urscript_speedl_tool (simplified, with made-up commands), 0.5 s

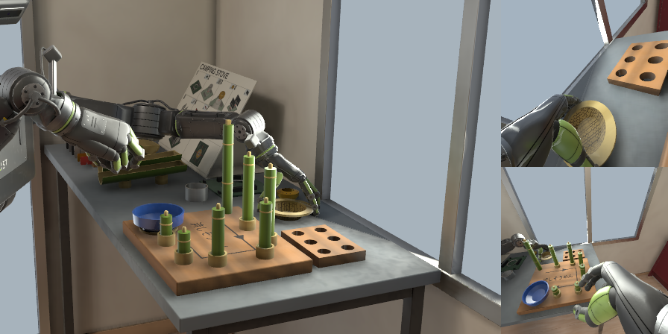R -228 336 1233, 1 77 64, 100 0 -1, 34, tips 15 22 125, 24 71 126, 6 71 126, -10 40 66, -21 39 59. L 102 567 1658, -1 99 -15, -100 0 9, 96, tips 16 19 119, 21 -113 120, 4 -108 124, -12 -105 121, -28 -102 103. Base. Camera 582, 1 27 96, 100 -2 0

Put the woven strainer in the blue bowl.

right: speedl(in_tool([0.000, 0.000, 0.000, 0.00, 0.00, 0.00]), a=5)
right: rq_move(165)
right: set_thumb([0.000, 0.000, 0.000])
right: set_index([0.000, 0.000, 0.000])
right: set_middle([0.000, 0.000, 0.000])
right: set_ring([0.000, 0.000, 0.000])
right: set_little([0.000, 0.000, 0.000])
left: speedl(in_tool([-0.001, 0.000, -0.003, 0.00, 0.00, 0.00]), a=5)
left: rq_move(0)
left: set_thumb([0.000, 0.000, 0.000])
left: set_index([0.000, 0.000, 0.000])
left: set_middle([0.000, 0.000, 0.000])
left: set_ring([0.000, 0.000, 0.000])
left: set_little([0.000, 0.000, 0.000])
set_base([0.000, 0.000, 0.000])
